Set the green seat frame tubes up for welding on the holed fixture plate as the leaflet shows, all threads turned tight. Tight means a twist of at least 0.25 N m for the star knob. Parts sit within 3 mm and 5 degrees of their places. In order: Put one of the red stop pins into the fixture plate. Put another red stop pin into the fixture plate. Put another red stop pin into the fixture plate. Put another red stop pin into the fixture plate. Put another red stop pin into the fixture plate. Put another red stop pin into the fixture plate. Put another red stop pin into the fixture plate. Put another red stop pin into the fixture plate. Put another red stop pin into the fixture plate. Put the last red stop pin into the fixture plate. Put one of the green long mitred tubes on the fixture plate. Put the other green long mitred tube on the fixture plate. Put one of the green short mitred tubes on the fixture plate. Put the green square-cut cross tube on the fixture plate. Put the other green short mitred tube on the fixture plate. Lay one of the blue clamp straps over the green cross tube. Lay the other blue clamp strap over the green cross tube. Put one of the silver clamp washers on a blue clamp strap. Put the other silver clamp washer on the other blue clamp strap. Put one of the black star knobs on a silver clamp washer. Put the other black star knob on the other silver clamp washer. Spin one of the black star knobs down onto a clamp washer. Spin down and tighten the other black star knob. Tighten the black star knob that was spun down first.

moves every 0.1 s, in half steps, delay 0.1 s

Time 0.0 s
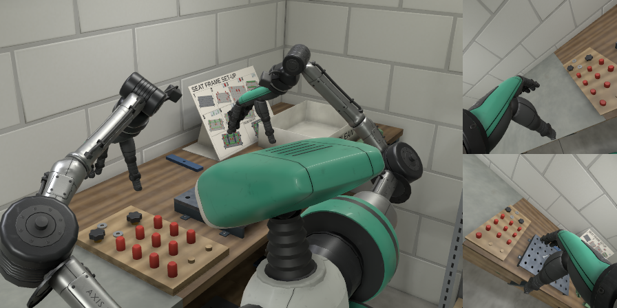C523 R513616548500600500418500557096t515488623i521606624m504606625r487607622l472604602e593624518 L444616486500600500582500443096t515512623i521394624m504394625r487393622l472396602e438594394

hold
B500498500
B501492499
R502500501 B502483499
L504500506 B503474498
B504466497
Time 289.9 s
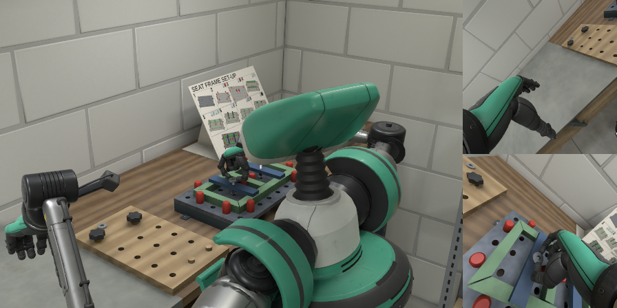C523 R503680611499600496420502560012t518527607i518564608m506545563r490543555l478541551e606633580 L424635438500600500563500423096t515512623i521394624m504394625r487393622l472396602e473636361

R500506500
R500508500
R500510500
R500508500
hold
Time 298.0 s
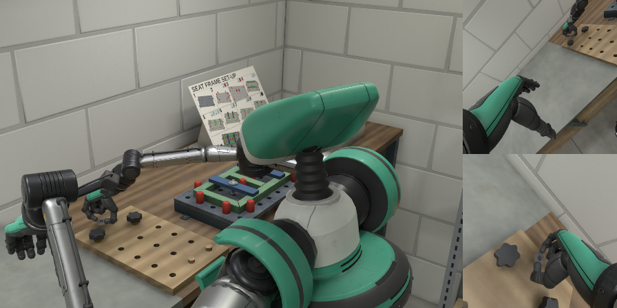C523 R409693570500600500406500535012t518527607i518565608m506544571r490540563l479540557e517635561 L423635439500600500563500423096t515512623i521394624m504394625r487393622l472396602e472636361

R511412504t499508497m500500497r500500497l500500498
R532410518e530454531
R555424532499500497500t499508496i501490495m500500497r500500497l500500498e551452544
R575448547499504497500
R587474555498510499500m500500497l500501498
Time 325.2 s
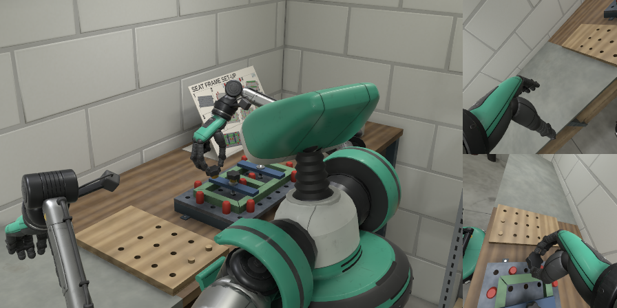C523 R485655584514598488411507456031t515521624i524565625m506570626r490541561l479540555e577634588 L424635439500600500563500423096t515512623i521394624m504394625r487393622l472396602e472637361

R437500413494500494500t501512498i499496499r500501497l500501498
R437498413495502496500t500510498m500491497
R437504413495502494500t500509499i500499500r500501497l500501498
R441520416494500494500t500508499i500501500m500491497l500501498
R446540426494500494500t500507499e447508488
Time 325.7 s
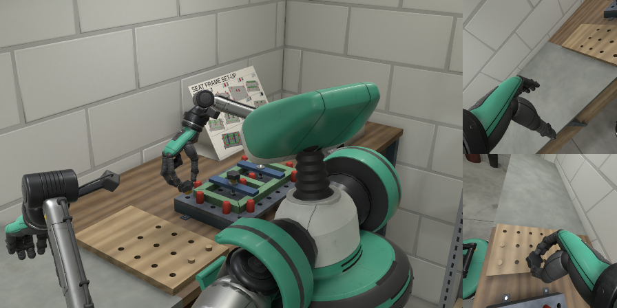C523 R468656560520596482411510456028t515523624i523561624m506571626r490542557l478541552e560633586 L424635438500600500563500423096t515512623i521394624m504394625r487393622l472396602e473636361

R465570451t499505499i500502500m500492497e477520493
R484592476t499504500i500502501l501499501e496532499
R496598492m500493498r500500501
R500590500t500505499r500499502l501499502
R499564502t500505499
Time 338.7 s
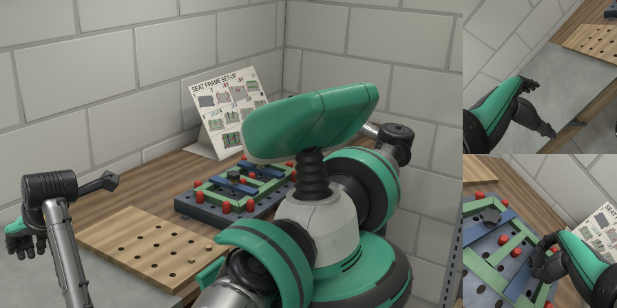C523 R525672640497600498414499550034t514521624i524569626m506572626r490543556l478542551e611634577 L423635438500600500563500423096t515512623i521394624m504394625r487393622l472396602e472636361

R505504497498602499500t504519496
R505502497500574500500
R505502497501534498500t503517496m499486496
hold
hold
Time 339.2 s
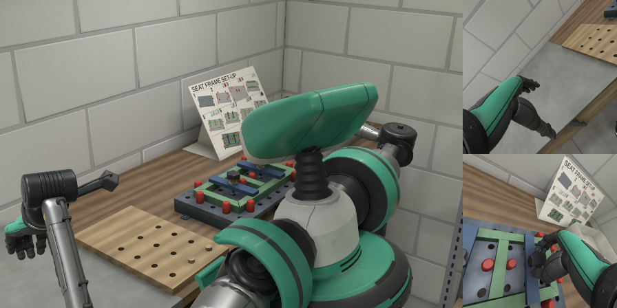C523 R525672640496600500458498591035t516521624i524570626m506572626r490543556l478542551e612633576 L423635439500600500563500423096t515512623i521394624m504394625r487393622l472396602e472637361

R505500497t501516496i498489497m500488496
Rt501507499i499495499m500494499
R505500497500500500500t500499500i500501500m500500501
R505496497t500499500m500501500
R505484497t500498500i500501500m500501500
R505470497t500498500i500501500m500501499
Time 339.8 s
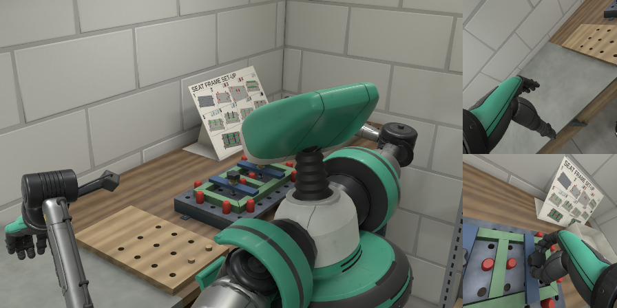C523 R525671640496600500458498591039t516520624i525573626m506575627r490543556l478542551e612633576 L423635439500600500563500423096t515512623i521394624m504394625r487393622l472396602e472637361

R506468495504492501500t500496500i500502500m500503499
R511476493510484503500t500491500i500510499m500508499r500500503l500499504
R516486490513476506500t499493500i499509500r500499503l500499503
R518494489515472507500r500498507l501498506
R520498490514470509500r500499503l500500503
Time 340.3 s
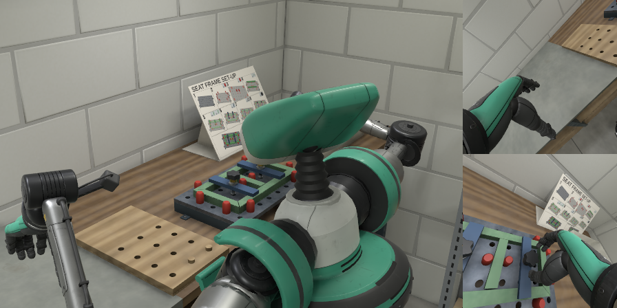C523 R528665638492599507446490584054t515512624i524582626m506581625r490542559l478541554e617630573 L423635438500600500563500423096t515512623i521394624m504394625r487393622l472396602e472637361

R520502490514470509500l500500503
R518502489513470511500r500500502l500500502
R516502490513470511500
R514500494512474510500
R510502495508480509500r500500502l500500501e516508484
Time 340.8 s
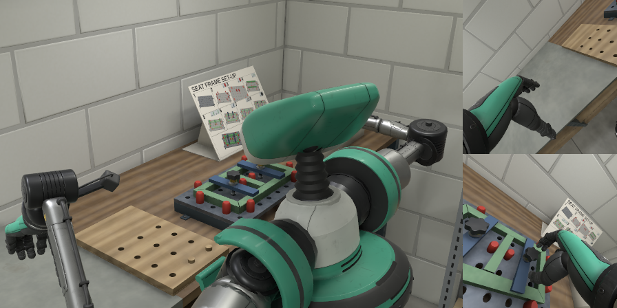C523 R532665636481597516427475564056t515511624i524583626m506582625r490541563l478540558e627626564 L424635438500600500563500423096t515512623i521394624m504394625r487393622l472396602e472637361

R508504496505488506500r500500502e509508490
R508506496
R505506497r500499501l501499501
R503504499r500499501
hold
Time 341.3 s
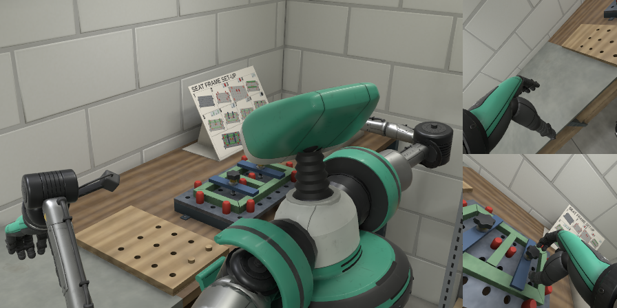C523 R534666635477596518423471557056t515511624i524583626m506582625r490540565l479539559e630626560 L424635438500600500563500423096t515512623i521394624m504394625r487393622l472396602e472637361

R500502500
R500502500
hold
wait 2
Rt516506501i501509499m500505501r500500501
Rt542529494i502531493m500520502r499500516l500499504
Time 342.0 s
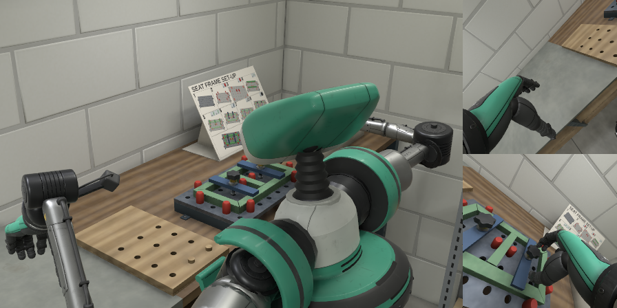C523 R534667635477596518424471557056t515511624i524583626m506582625r490540566l479539560e630626560 L424635438500600500563500423096t515512623i521394624m504394625r487393622l472396602e472637361

Rt554553478i503549482m499545496r496526548l496508529
Rt539570460i502548474m498559481r492577548l488542544
Rt503568454i501530479m498549476r493598519l478575526
Rt486545468i500513488r496578489l483573501
Rt491518486m500506495l493538490
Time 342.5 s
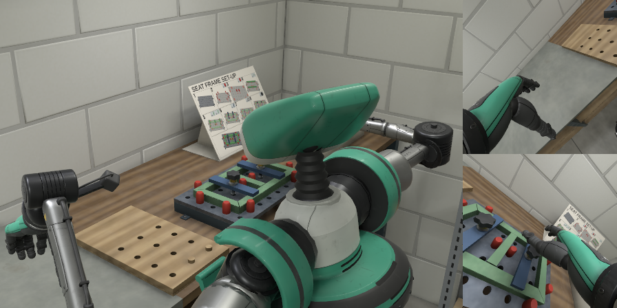C523 R534667635477596518424471557044t574581590i527638603m505643612r483605621l466574605e630626560 L424635438500600500563500423096t515512623i521394624m504394625r487393622l472396602e472637361

Rt497501500i496491509m500491508r500510492l499512492
Rt498485510i491462526m499452521r500483510l500495503
Rt486472513i491429528m500409502r504430513l507462511
Rt474460508i495419516m502409468r507404480l516429492
Rt466459496i498446503m503441452r507423455l517433468
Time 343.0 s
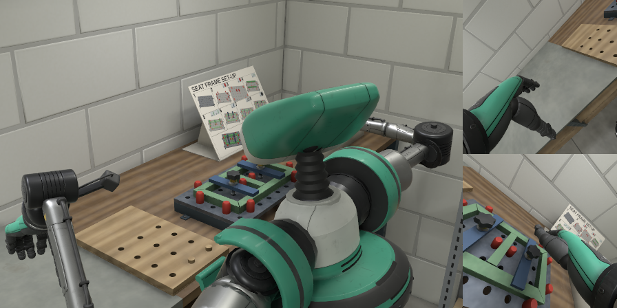C523 R534667635477596518424471557002t557588586i518608623m503602625r483616616l461605598e630626560 L424635438500600500563500423096t515512623i521394624m504394625r487393622l472396602e472637361

Rt475471494r504467452l518465457
Rt485483493i500495499m501496488l509493475
Rt494496494i500497499m500499494r500500492l501499491
R495500496t497497497i501494498r500500497l501500496
R467506483500498500500t498498499r500500498l500500497
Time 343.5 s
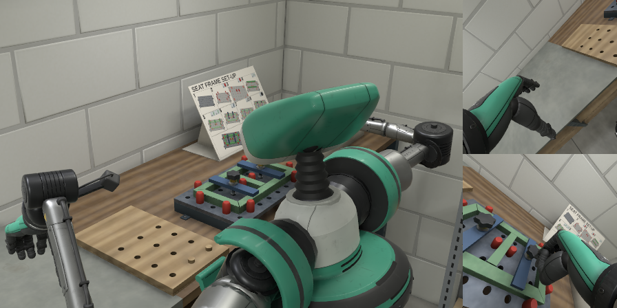C523 R534667635477596518424471557000t523546582i517552626m506544577r490540568l478539563e630626560 L424635438500600500563500423096t515512623i521394624m504394625r487393622l472396602e472637361

R438514476
R428522502
R436524536
R473516559
R512506562
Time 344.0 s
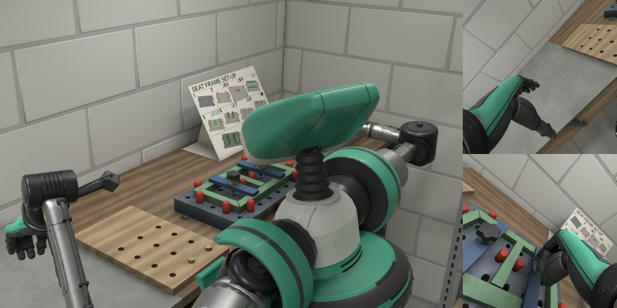C523 R520671636477596517423471557000t521544581i517548624m506543575r490540566l478539560e622629569 L423635438500600500563500423096t515512623i521394624m504394625r487393622l472396602e472637361

R539500548
R552500527i500502501
R556500501i500501501
R550500476i500498500
R527500454i500494498
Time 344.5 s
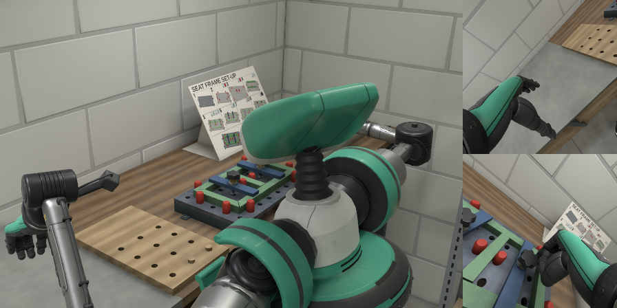C523 R528672646476596518423471557000t521544581i516556627m506543575r490540566l478539560e622629569 L423635439500600500563500423096t515512623i521394624m504394625r487393622l472396602e472637361

R502500442i501493498
R467500446i501493498
R443500461i500497499
R440500496i500499500
R450502526
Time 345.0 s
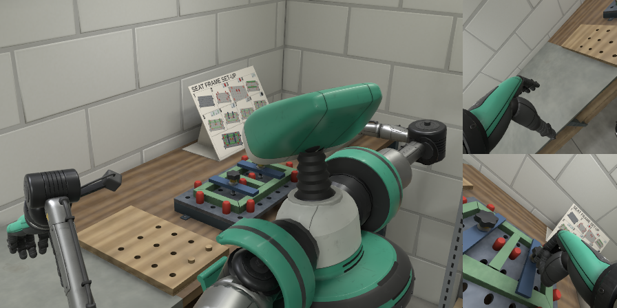C523 R528672635476596518423471557000t521544581i518542622m506543574r490540566l478539560e626626565 L424635438500600500563500423096t515512623i521394624m504394625r487393622l472396602e473636361

R475502547i499504502
R501500557i499506502
R532500552i499503501
R552502533i500501500
R560500502
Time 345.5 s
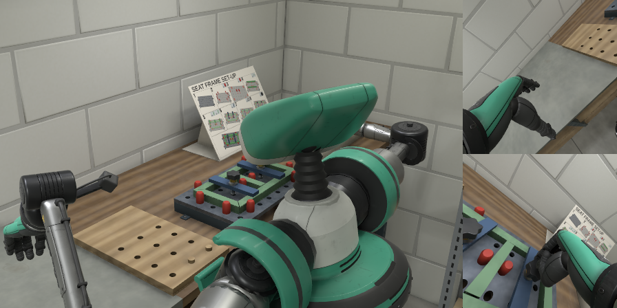C523 R522672645476596517423471556000t521544580i517549625m506543574r490540566l478539560e619630571 L423635438500600500563500423096t515512623i521394624m504394625r487393622l472396602e472637361

R553500473i500497499e539486464
R526500450
R499500443
R469500451i500501500
R451500470i500501500
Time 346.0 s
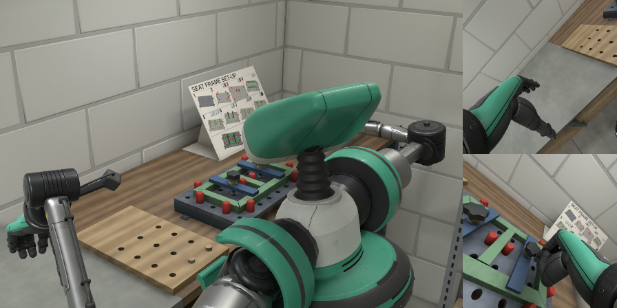C523 R532673639476596518423470557000t521544580i518544623m506543574r490540566l478539560e627626564 L424634439500600500563500423096t515512623i521394624m504394625r487393622l472396602e472636361

R448500500i499504501
R452500527i499507503
R474500548i498509503
R500500559
R532500552
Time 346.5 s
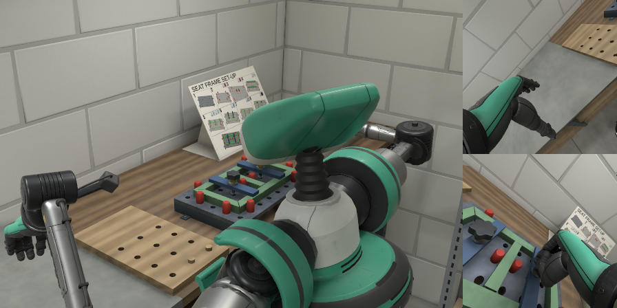C523 R520673639476596517423471556000t521544581i518545624m506543574r490540566l478539560e620629570 L423635438500600500563500423096t515512623i521394624m504394625r487393622l472396602e473636361

R551498531i500498499
R554498500i501496499
R546498475i500497499
R523500453
R499500443i501493498
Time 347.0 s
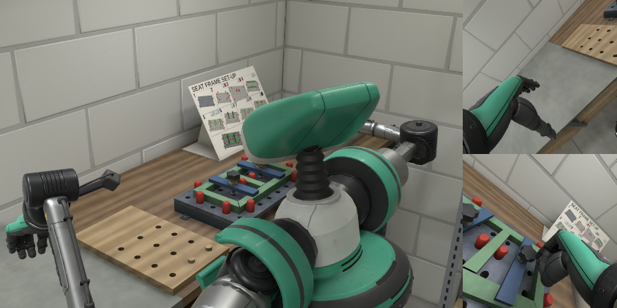C523 R531673644476596518423470557000t521544580i516555626m506543574r490540566l478539560e624627567 L424635439500600500563500423096t515512623i521394624m504394625r487393622l472396602e472636361

R466500447i501492498
R444500464i500498500
R442500498
R450502526i499504501
R475502547i499508503
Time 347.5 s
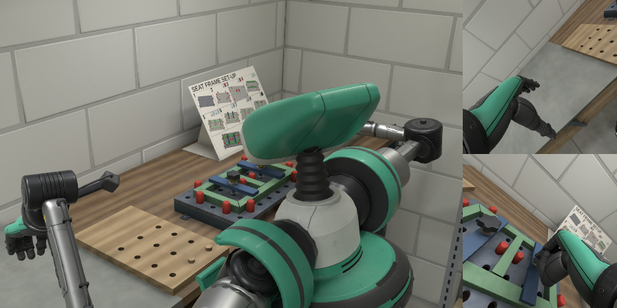C523 R524673635477596517423471557000t521544580i519540621m506543574r490540566l478539560e624626566 L423635438500600500563500423096t515512623i521394624m504394625r487393622l472396602e473636361

R501500557i498510504
R531500554i498511504
R550502533i499504501
R554500502i500500499
R546498475e536484465
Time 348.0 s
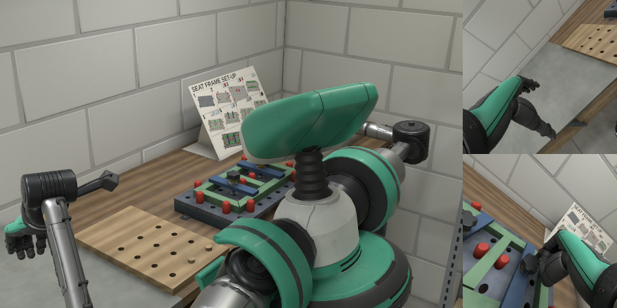C523 R526673646477596517423471557000t521544580i516553626m506543574r490540566l478539560e621629570 L423635439500600500563500423096t515512623i521394624m504394625r487393622l472396602e472636361

R523500453i500498499e534488467
R503500444e525486472
R489500457i500499499
Ri500502500
hold
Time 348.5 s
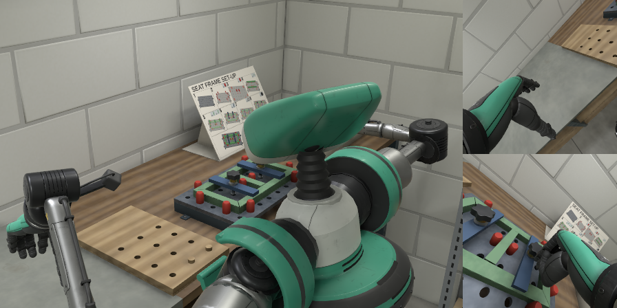C523 R532673637476596518423470557000t521544580i517547624m506543574r490540566l478539560e628625563 L424634438500600500563500423096t515512623i521394624m504394625r487393622l472396602e473636361

hold
hold
hold
R478498491i499503501
R457500484i499502501
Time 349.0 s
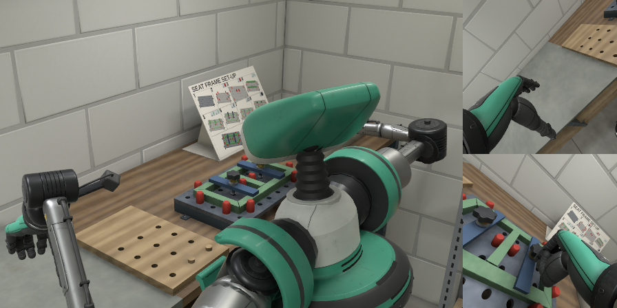C523 R531673637476596517423471557000t521544580i518545623m506543574r490540566l478539560e627625563 L424635438500600500563500423096t515512623i521394624m504394625r487393622l472396602e473636361

R448500500i499503501
R450500526
R470500547
R500500559i498509504
R533500555i498510504
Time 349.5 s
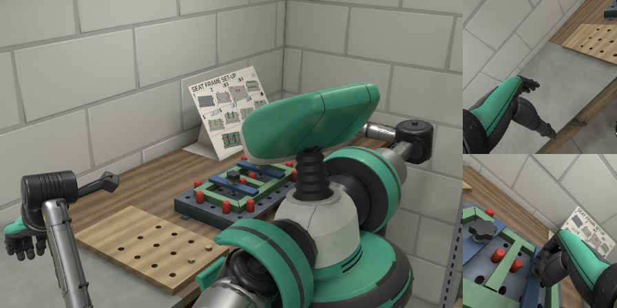C523 R520673638476596516423471556000t521544581i518541622m506543574r490540566l478539560e620629570 L423635438500600500563500423096t515512623i521394624m504394625r487393622l472396602e473636361

R552500533i499506502
R558500504
R548498475
R525500453i500501500
R498500445i500497499
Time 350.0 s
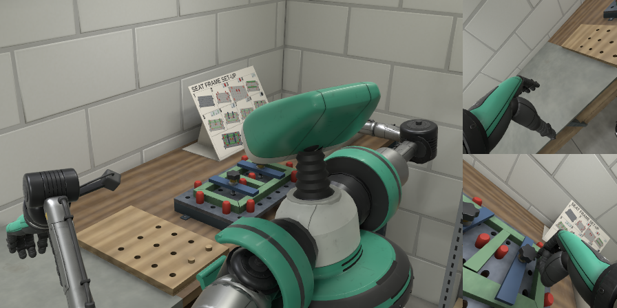C523 R531673644476596518423470557000t521544580i516558627m506543574r490540566l478539560e624626567 L424635439500600500563500423096t515512623i521394624m504394625r487393622l472396602e473636361

R466500447i501495499
R438502456i501495499
R433502492i500502501
R444502524i499503501
R472500550i499506502
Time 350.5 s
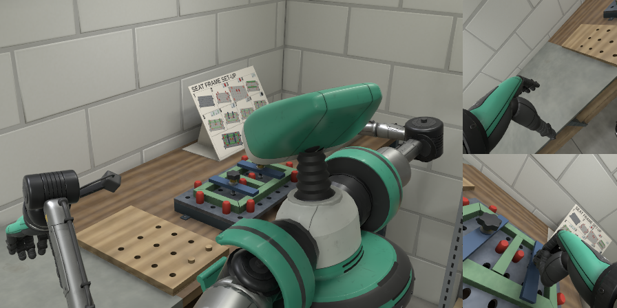C523 R525673635477596517423471557000t521544580i518541622m506543574r490540566l478539560e624625566 L424635438500600500563500423096t515512623i521394624m504394625r487393622l472396602e473636361

R496500560i499506503
R510494556i499506502
R507484538i499502501
R501468515i500501500
R499460491
